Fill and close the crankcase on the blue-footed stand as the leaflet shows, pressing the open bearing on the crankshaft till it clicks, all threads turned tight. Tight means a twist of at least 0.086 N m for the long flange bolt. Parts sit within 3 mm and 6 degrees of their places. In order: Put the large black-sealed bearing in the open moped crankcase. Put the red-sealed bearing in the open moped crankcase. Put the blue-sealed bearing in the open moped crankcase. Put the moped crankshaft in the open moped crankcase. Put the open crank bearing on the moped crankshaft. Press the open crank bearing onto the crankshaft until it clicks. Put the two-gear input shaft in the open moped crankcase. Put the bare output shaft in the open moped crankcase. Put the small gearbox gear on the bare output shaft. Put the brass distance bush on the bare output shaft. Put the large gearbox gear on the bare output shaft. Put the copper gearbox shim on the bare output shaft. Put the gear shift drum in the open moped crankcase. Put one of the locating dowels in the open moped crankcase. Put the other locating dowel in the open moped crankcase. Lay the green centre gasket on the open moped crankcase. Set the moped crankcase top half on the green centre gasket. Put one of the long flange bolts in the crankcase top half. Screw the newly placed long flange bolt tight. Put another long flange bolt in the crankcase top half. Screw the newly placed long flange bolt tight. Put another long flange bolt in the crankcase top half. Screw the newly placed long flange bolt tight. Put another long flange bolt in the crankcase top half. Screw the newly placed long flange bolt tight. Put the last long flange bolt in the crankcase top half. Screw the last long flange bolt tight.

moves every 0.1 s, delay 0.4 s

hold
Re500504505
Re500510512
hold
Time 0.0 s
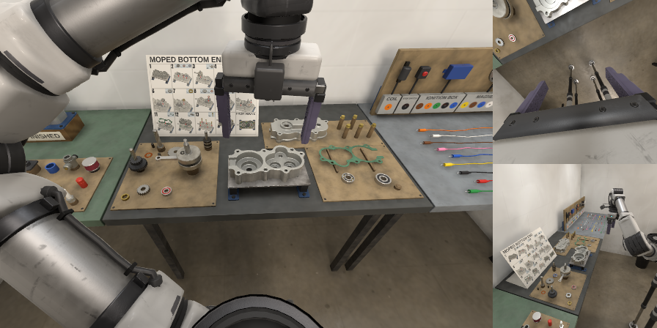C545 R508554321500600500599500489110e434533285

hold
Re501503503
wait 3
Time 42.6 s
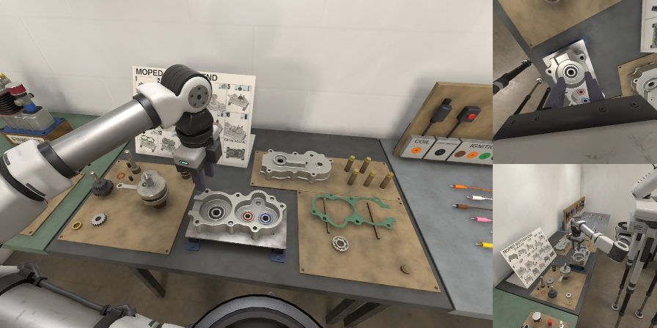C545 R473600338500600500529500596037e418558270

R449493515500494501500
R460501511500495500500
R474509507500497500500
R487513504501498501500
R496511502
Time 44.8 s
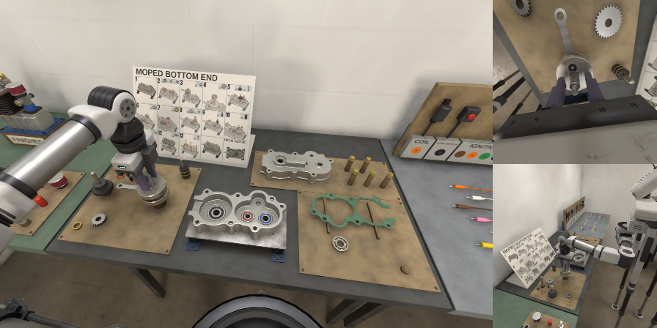C545 R435615348500600500512500599037e415566260

hold
hold
hold
hold
hold
hold
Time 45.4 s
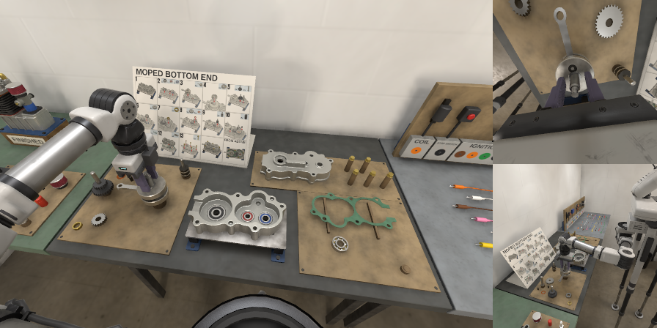C545 R435616348500600500512500599037e415566260

hold
R500490500
R500479500
R500468500500500500500
R501459499
R504461498
R509466496
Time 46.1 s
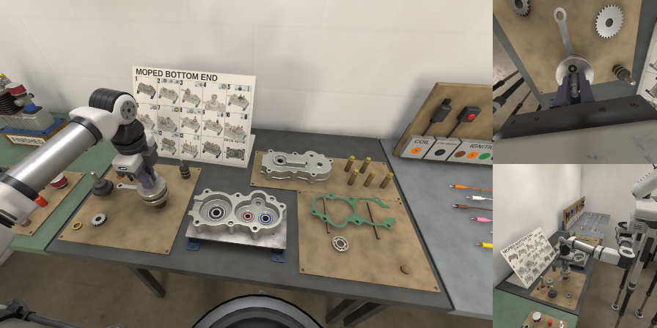C545 R435616348500600500512500599017e415566260

R522472492
R535476487
R546479483
R550482481
R551483480
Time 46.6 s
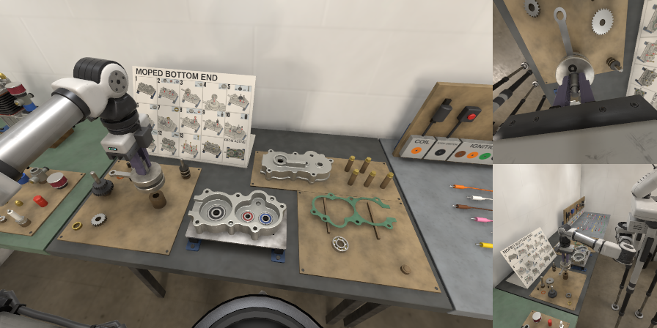C545 R437600347500600500512500599017e417558261

R551484480
R550486481
R548489482
R537497486
R525506490
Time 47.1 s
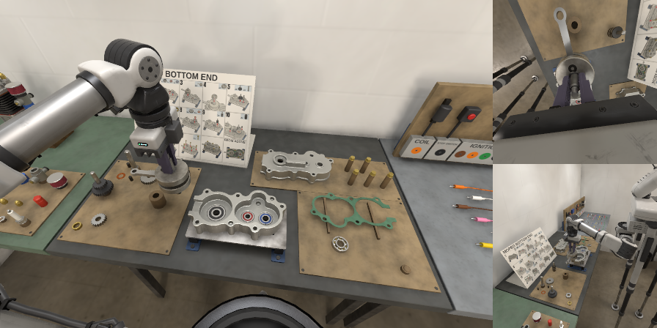C545 R459592339500600500512500599017e418552261

R512515495
R505520498
R501516500
R500508500
R500501499
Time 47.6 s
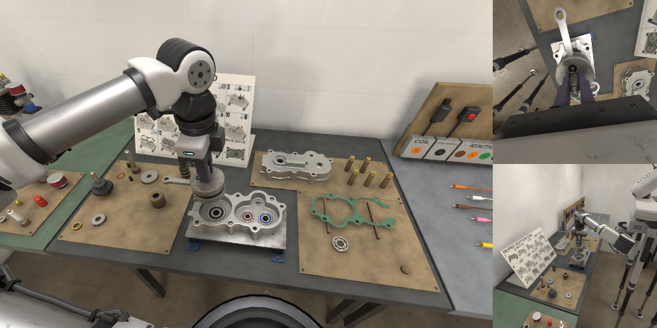C545 R480591332500600500512500599017e421547265

R500497499
hold
hold
hold
hold
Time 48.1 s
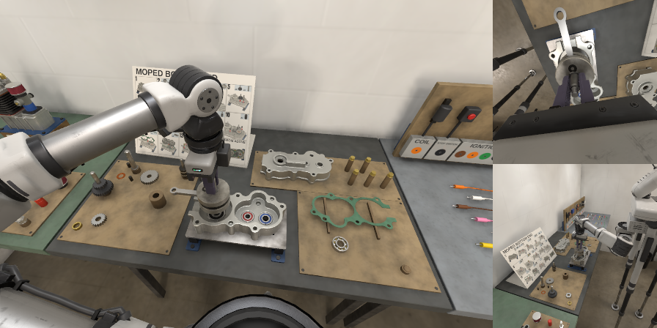C545 R481599332500600500512500599017e420550266

hold
R499495499
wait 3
R499498499
R498501498
R499504498
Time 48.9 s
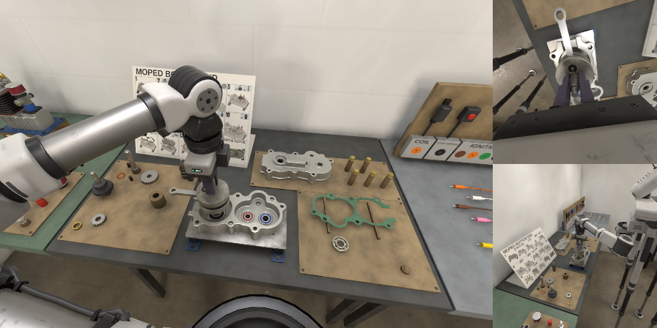C545 R481599331500600500512500599017e420551266

R500505499
hold
hold
hold
R499502499
R499509499
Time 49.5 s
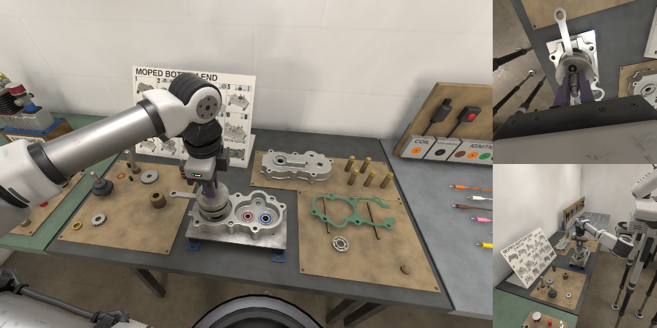C545 R481602331501600500512500599017e419552265

R499513499
R499513499
R499508499
R500504499
hold
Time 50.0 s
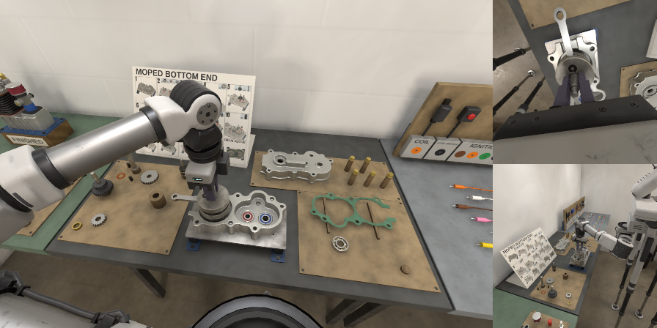C545 R481605331501600501512499599017e418554265

hold
R499497499
hold
R499501499500500500516
hold
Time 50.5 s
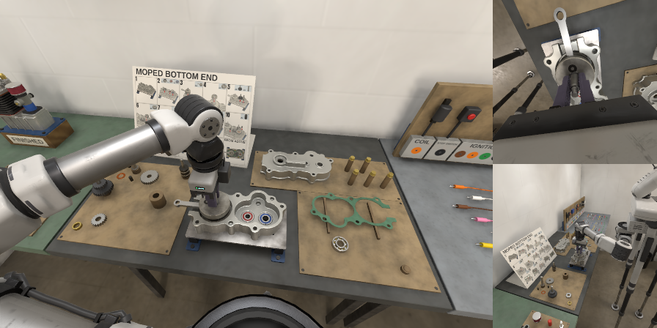C545 R481611331500600500512500599017e418556266

hold
hold
hold
hold
hold
hold
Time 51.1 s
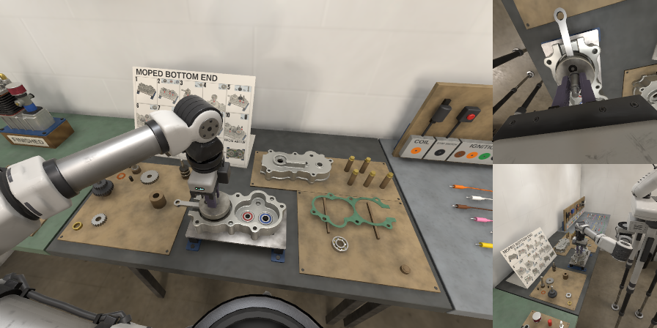C545 R481611331501600501512499599026e418556266

hold
R500488500
R500475501
R500464501
R501462500500500500524e506479498
R505469499500502500500
R512479498499504500500
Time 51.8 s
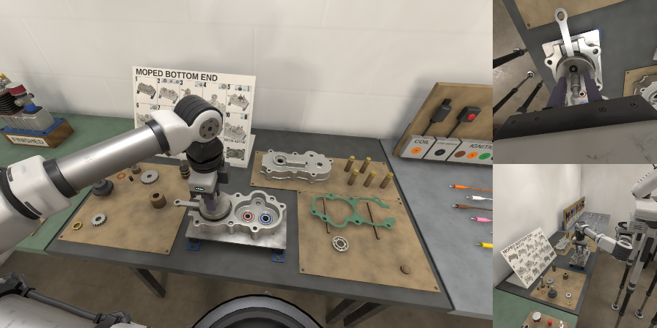C545 R481610331500600500512500599033e418556266

R525493496499507500500
R537504493500508500500
R546513491500510500500
R551517490500512500500
R553518490500513500500
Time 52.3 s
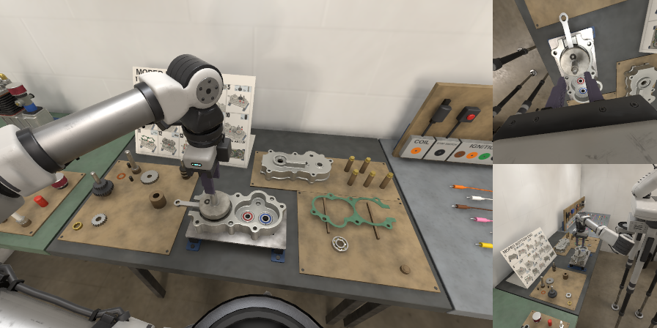C545 R483594331501600500515500599042e421548266

R553518490500512500500e522505548
R552518490500512500500e525512552
R553519490500512499500e531511552
R553518490500513499500
R553518490500513499500
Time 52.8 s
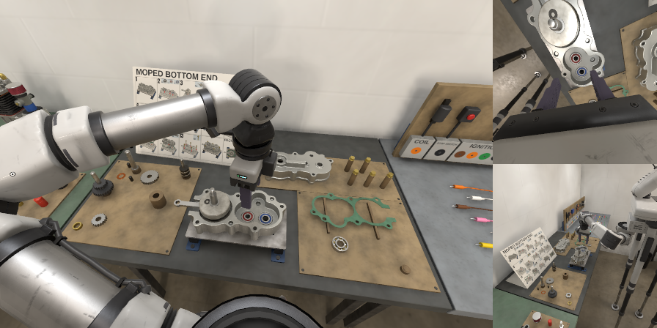C545 R506600327500600500533500594057e427545283

R552518490500512500500
R552519490500512500500
R551522490500512499500
R547526491500512499500
R535530493500511499500
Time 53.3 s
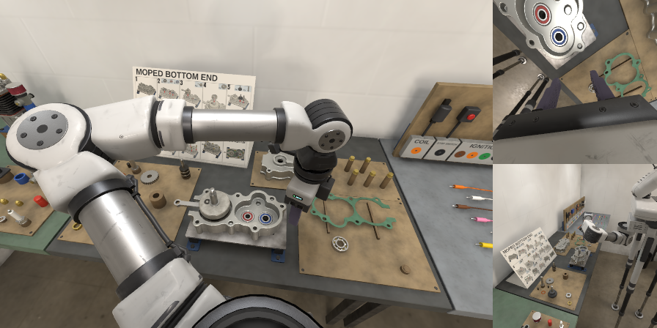C545 R534609322500600500553500585057e444548309

R522530496500509500500
R510522498
R503513499500502499500
R500506500
hold
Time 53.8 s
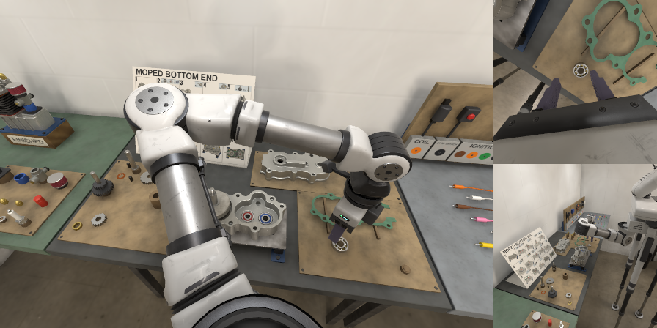C545 R558622318500600500570500572057e469551327

hold
hold
hold
R501507500
R503515500
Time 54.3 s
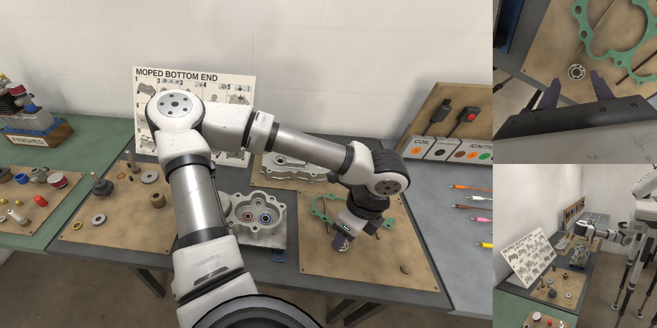C545 R561628317500600500573500568057e472555329

R503520500
R502519500
R500515500
R500509500
hold
R501501500
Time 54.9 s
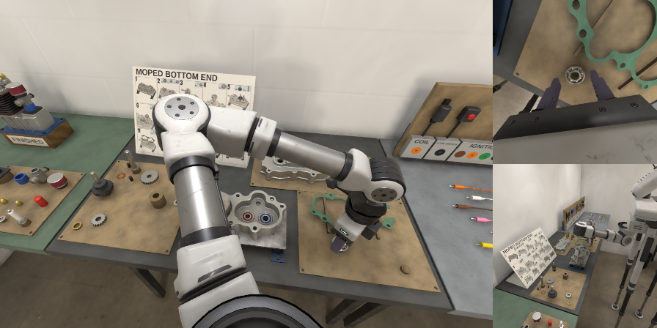C545 R562634317500600500573500568057e474557331

R500500500500500500460
R500500500500500500460
R500500500500500500460
R500500500500500500460
R500500500500500500461
hold
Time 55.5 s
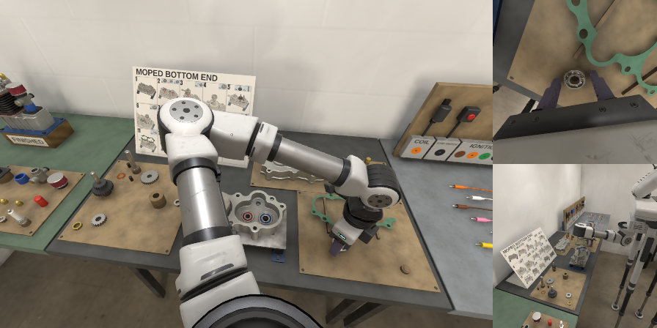C545 R562638317500600500573500568057e475559331

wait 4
R500488500
R499476500500499500500
R493464501500496500500
R484459503500492501500
R472460506500490500500
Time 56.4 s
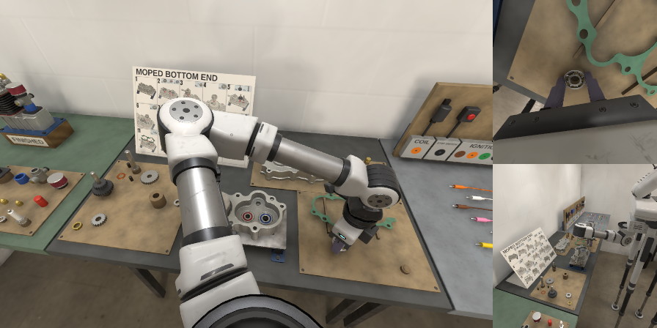C545 R562638317500600500573500568038e475559331

R461464508500489500500
R453470509500488500500
R450475509500488501500
R449479509500488501500
R448480510499488500500
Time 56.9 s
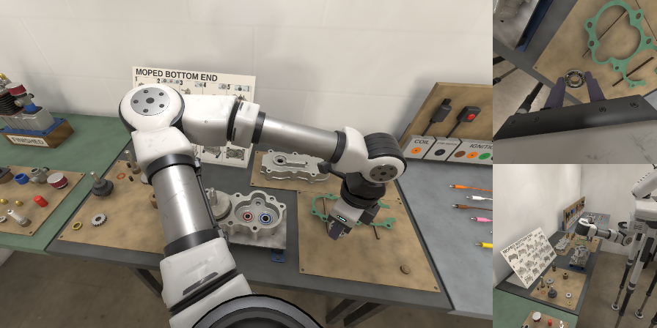C545 R553619319501600500565499576038e466550325

R447481510499488500500
R448481510500488500500
R448481510500488501500
R448481510500488501500
R448481510500489501500
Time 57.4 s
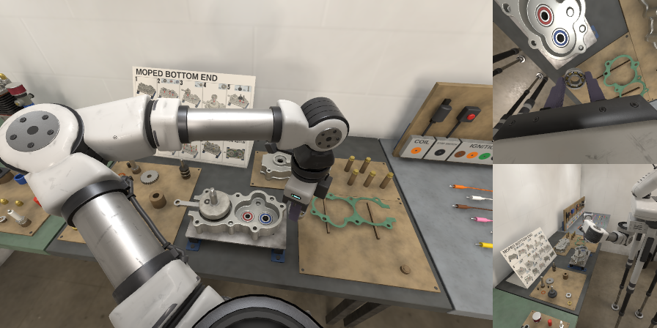C545 R527606323501600500547500588038e441547305

R448481510500489500500
R449483510500489500500
R452486510500489501500
R463496507500491501500
R476506505500494501500
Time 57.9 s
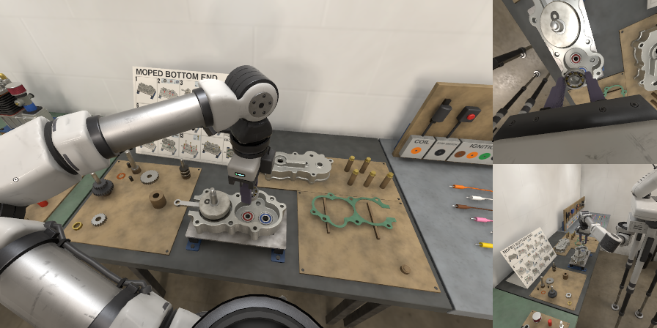C545 R500597328501600500528500596038e425549282

R489511502500497500500
R497510501
R500506500500499500500
hold
hold
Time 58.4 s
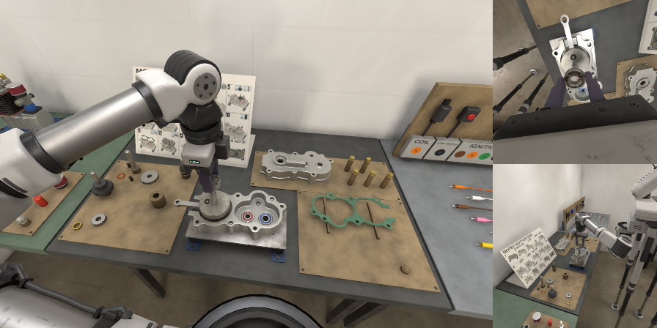C545 R481594331500600500513500599038e419552268

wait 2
R501502500
R502505500
R501509500
R500511500
R500509500
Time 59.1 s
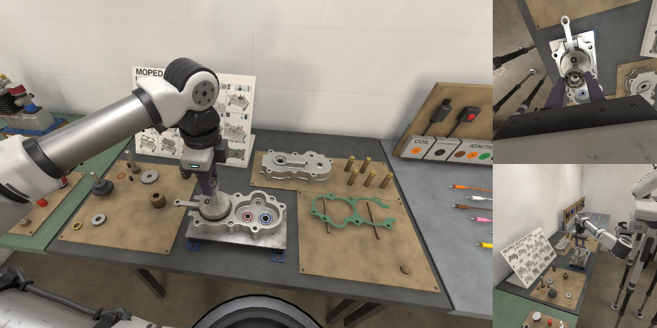C545 R480596331501600500512500599038e419554267

R500506500
R500507500
R500508500
R500506500
R500503500
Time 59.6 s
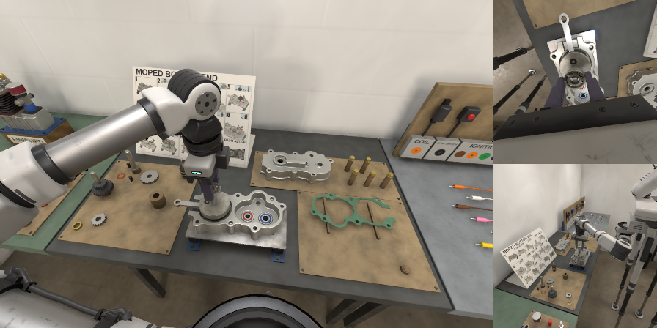C545 R481601331501600500512500599038e418556267

hold
hold
R500506500
R500512500
R500517500
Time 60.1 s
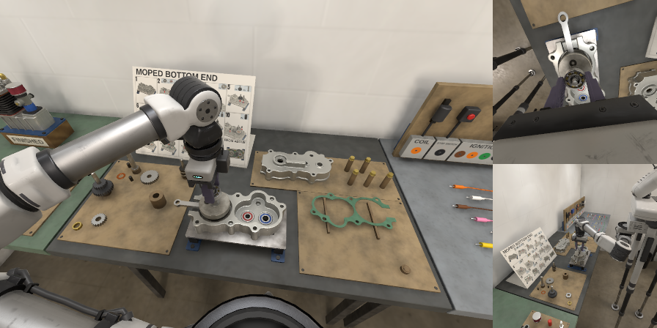C545 R481603331501600500512500599038e418557267

R500517500
R500514500
R500508500
hold
hold
R500504500500501500510
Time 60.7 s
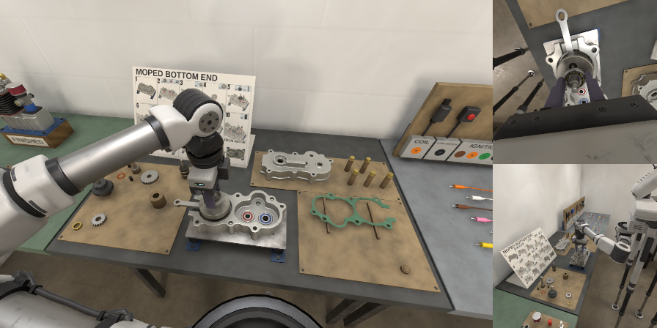C545 R481609331500600500512500599038e418560268

R500504500500501500509
hold
hold
hold
hold
R500496500
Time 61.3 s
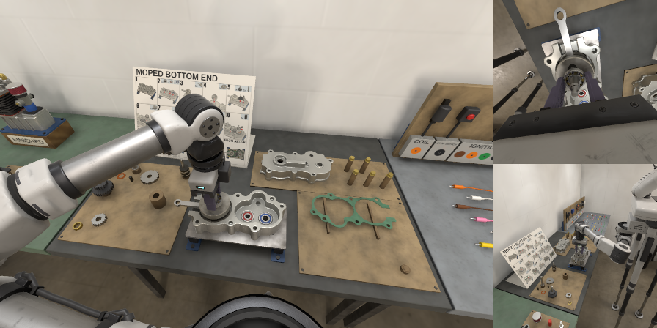C545 R481611332500600500512500599038e417560268

R500491500
R500489500
R500491500
R500495500
hold
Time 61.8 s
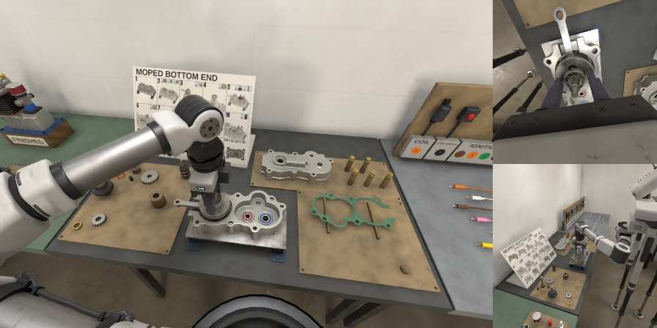C545 R481611331501600500512500599047e417561268

hold
R500500500500499500476
hold
R500500500500500500500
hold
hold
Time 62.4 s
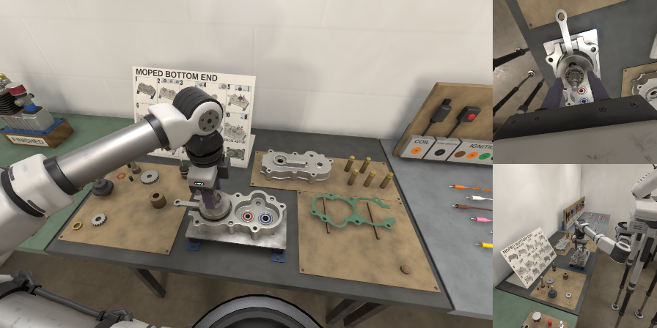C545 R481608331500600500512500599047e418559268

hold
hold
R500503500
R500506500
R500508500
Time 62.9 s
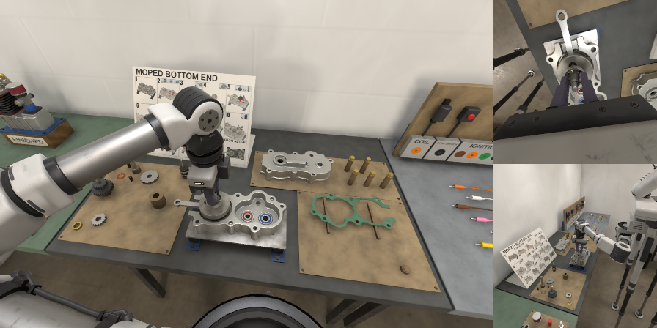C545 R481607331500600500512500599023e418559267

R500508500
R500511500
R500514500
R501517500
R501518500
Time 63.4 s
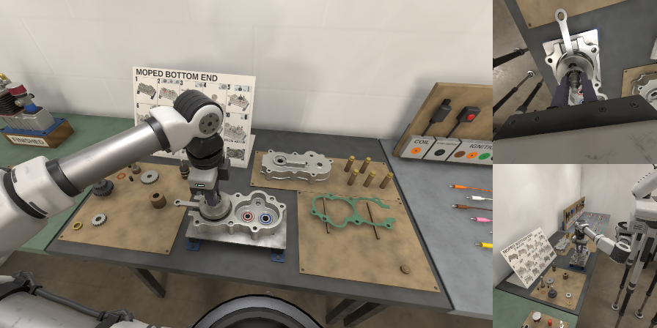C545 R481609332500600500512499599023e417560268

R501518500
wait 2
R500507500
R500494500
R500476500
R500460500500500500506
